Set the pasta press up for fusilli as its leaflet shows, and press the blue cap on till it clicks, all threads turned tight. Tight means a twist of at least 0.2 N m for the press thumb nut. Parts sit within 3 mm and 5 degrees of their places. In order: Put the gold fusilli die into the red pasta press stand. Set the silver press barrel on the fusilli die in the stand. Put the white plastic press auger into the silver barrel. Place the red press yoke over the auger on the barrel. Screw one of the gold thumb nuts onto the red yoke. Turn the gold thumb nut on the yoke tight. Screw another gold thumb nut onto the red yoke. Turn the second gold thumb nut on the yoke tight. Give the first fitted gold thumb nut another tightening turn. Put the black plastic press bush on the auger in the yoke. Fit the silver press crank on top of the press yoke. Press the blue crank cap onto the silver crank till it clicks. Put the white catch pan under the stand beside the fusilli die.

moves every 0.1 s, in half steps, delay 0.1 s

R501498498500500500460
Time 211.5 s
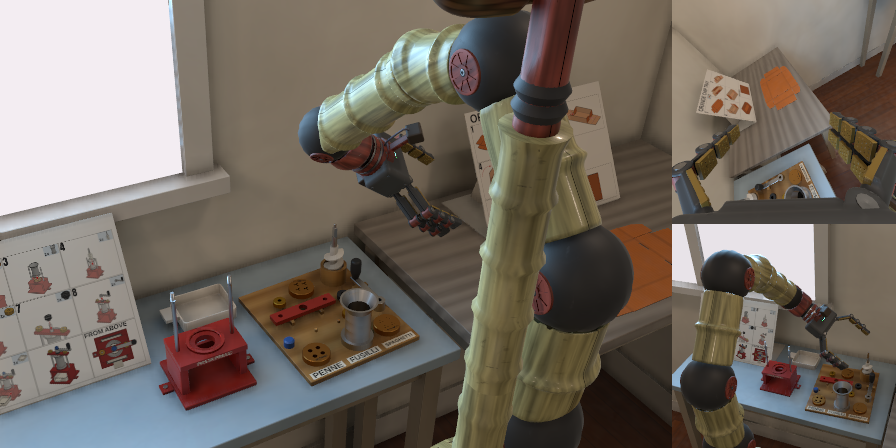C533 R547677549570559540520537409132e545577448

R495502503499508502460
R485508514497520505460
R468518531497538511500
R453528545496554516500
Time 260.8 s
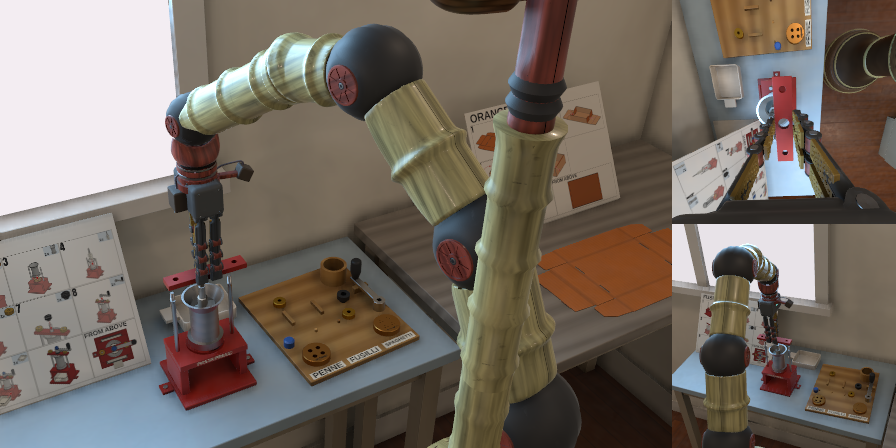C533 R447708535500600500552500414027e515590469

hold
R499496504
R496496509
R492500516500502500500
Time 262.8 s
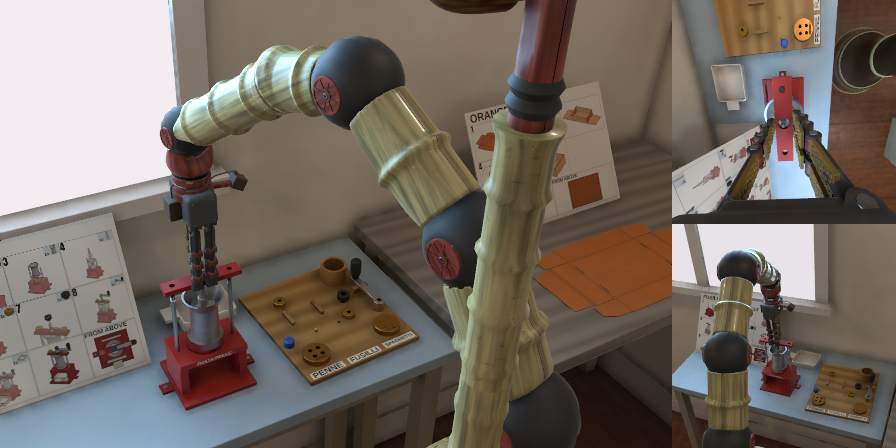C533 R444715539500600501551500414027e510595474

R501502498
R502504500
R502506500
R504508499
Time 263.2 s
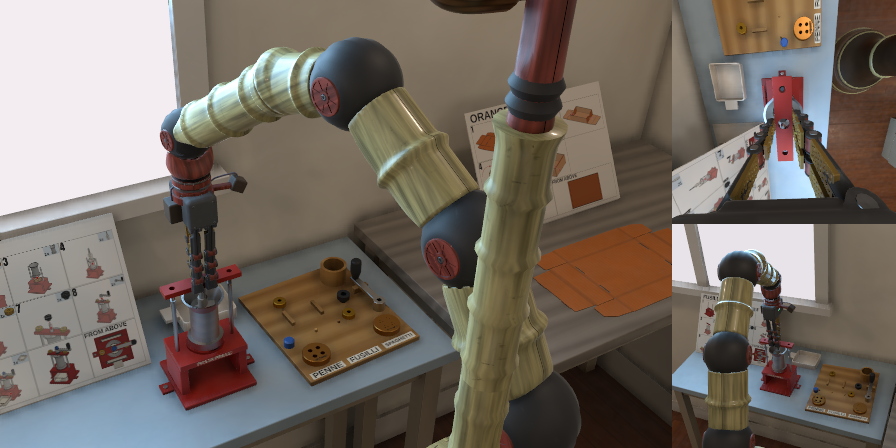C533 R444717539500600500552500414027e510596474

R504508499
R504506499
R502506500
R502508500
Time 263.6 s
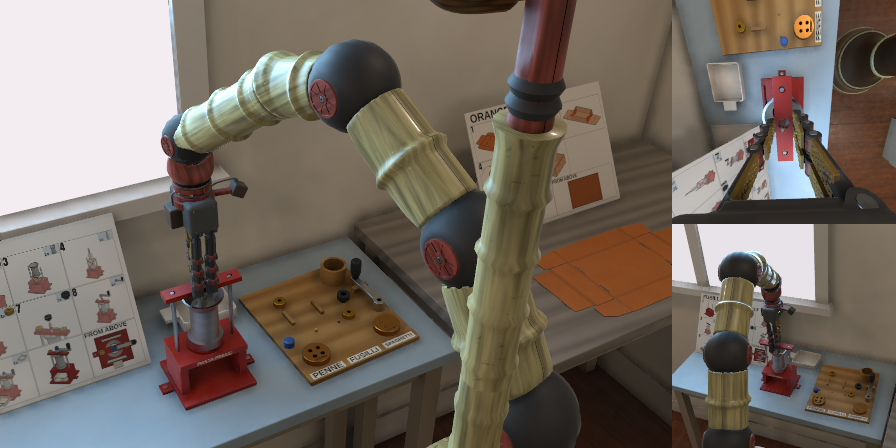C533 R444719539500600500551500414027e509597475

R504508499
R506508499
R504506499
R502506500
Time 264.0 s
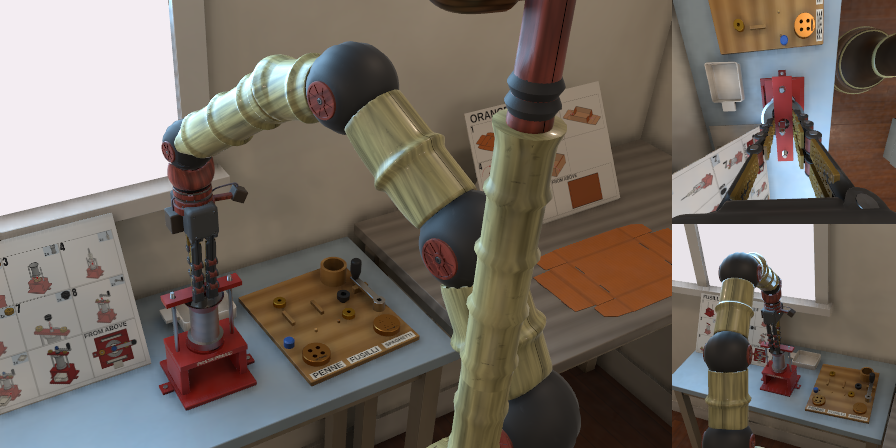C533 R444722539500600500551500414027e509598475

R500508500
R500508500
R501504498
R503502497
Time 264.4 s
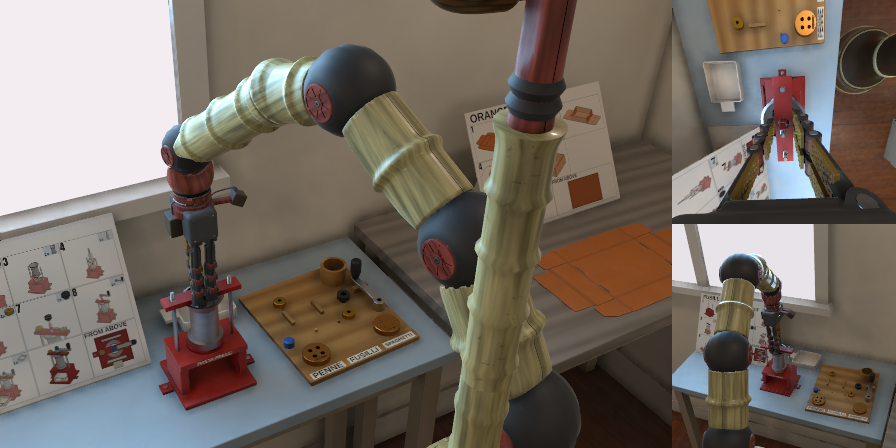C533 R444723539500600500551500414027e508599476

hold
hold
R504500499500500500514
R504498499
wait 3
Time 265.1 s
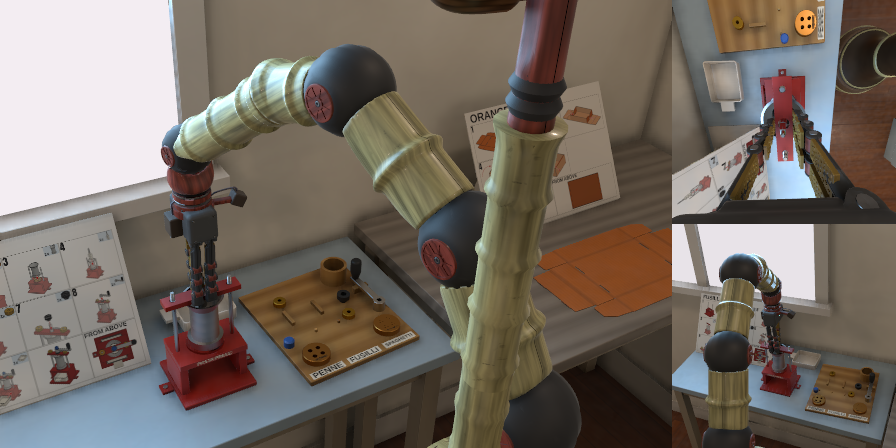C533 R444723539500600500551500414030e508599476

hold
hold
hold
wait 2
R504488499
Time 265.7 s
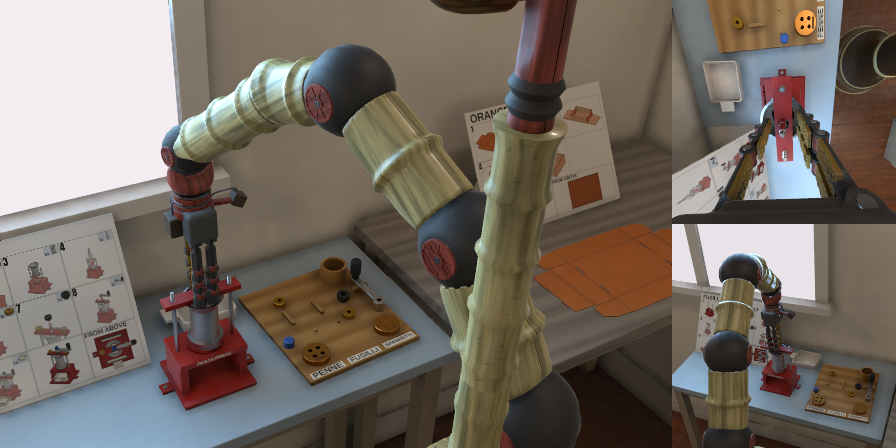C533 R444723539500600500551500414042e508599476

R504476501
R504456501
R509438502
R520420505
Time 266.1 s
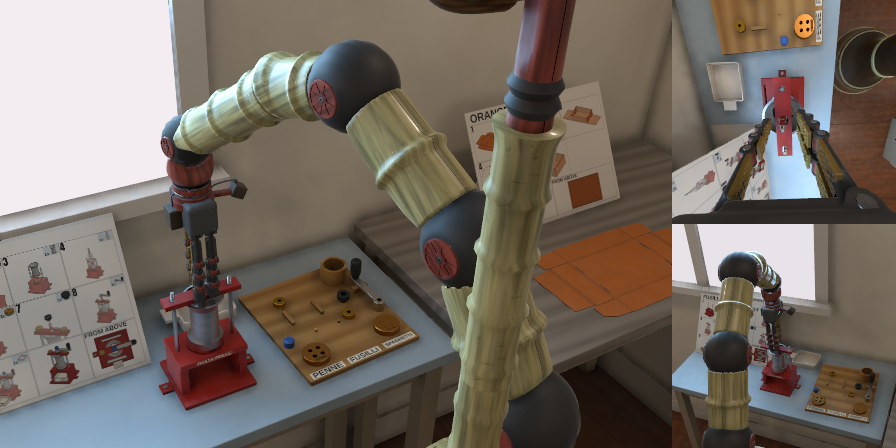C533 R444718539500600500552500414042e509597475

R534414512
R553422522
R572440532
R588466540
